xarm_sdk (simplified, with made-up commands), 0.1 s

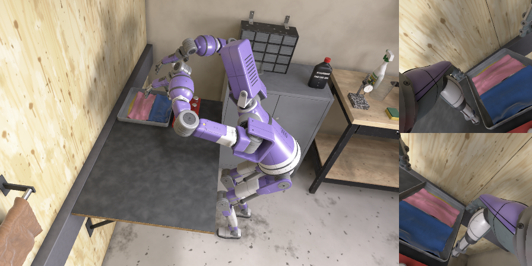R 572 -261 1085, 8 0 -100, 100 0 8, 96, tips 15 -12 123, 21 106 124, 4 106 125, -13 107 122. L 571 -40 1084, 8 0 -100, -100 -1 -8, 96, tips 15 12 123, 21 -105 125, 4 -107 125, -13 -106 122. Base. Camera 293 1142 1980, 2 -73 -69, -99 -12 9
right.set_servo_cartesian([571.7, -260.6, 1084.9, 175.2, 0.2, 90.3])
right.set_gripper_position(850)
right.move_thumb(14.5, -12.4, 122.9)
right.move_index(21.5, 105.7, 123.8)
right.move_middle(4.1, 106.3, 125.5)
right.move_ring(-12.9, 106.7, 122.0)
left.set_servo_cartesian([571.0, -40.3, 1084.5, -175.4, 0.2, -89.7])
left.set_gripper_position(850)
left.move_thumb(15.0, 12.2, 123.0)
left.move_index(21.3, -104.5, 124.6)
left.move_middle(3.7, -106.5, 125.2)
left.move_ring(-12.9, -106.3, 121.9)
base.move(0.0, 0.0, 0.0)

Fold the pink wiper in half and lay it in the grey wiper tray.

right.set_servo_cartesian([568.0, -260.6, 1087.2, 174.9, 0.2, 90.3])
right.move_thumb(14.7, -12.7, 123.6)
right.move_index(21.4, 105.3, 124.6)
right.move_middle(4.1, 106.5, 125.4)
right.move_ring(-12.8, 106.0, 122.0)
left.set_servo_cartesian([567.2, -40.4, 1086.6, -175.1, 0.2, -89.7])
left.set_gripper_position(849)
left.move_thumb(15.0, 12.6, 123.5)
left.move_index(21.3, -105.7, 124.6)
left.move_middle(3.8, -106.7, 125.2)
left.move_ring(-12.8, -105.7, 122.0)
base.move(-32.9, 0.0, 0.0)
